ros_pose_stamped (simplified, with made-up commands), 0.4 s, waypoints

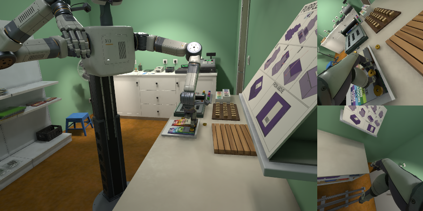R 457 -326 524, 0 0 -100, 100 0 0, 96, tips 15 -12 123, 21 106 124, 4 106 125, -13 107 122, -28 104 102. L 429 308 57, 0 0 -100, 58 -82 0, 17, tips 16 -31 124, 23 -63 125, 5 -63 125, -10 -43 56, -22 -42 51. Base. Camera 1233 -605 559, -74 60 -29, 64 77 -5
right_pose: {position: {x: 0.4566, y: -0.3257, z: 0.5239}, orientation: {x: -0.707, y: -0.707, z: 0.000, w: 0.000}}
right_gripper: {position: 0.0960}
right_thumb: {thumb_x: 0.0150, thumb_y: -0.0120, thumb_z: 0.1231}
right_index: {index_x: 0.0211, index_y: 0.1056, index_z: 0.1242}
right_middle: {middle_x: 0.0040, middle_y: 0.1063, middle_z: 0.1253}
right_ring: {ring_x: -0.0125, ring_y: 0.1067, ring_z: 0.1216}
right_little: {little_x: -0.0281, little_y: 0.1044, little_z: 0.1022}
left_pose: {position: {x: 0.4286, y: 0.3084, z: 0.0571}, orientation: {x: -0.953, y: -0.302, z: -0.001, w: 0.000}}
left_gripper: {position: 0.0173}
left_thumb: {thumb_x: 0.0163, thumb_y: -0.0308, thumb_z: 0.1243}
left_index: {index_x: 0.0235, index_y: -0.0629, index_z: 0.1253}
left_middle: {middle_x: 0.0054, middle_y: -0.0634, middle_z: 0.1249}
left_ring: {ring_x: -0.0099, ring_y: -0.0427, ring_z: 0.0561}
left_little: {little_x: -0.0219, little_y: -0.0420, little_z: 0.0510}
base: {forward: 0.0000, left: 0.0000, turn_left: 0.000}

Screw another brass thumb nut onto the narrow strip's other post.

right_pose: {position: {x: 0.4564, y: -0.3257, z: 0.5240}, orientation: {x: -0.707, y: -0.707, z: 0.000, w: 0.000}}
left_pose: {position: {x: 0.4284, y: 0.3085, z: 0.0606}, orientation: {x: -0.817, y: -0.577, z: -0.001, w: 0.001}}
left_gripper: {position: 0.0225}
left_thumb: {thumb_x: 0.0165, thumb_y: -0.0273, thumb_z: 0.1243}
left_index: {index_x: 0.0232, index_y: -0.0669, index_z: 0.1254}
left_middle: {middle_x: 0.0054, middle_y: -0.0668, middle_z: 0.1249}
left_ring: {ring_x: -0.0101, ring_y: -0.0422, ring_z: 0.0556}
left_little: {little_x: -0.0212, little_y: -0.0412, little_z: 0.0517}
base: {forward: 0.0001, left: -0.0002, turn_left: 0.000}
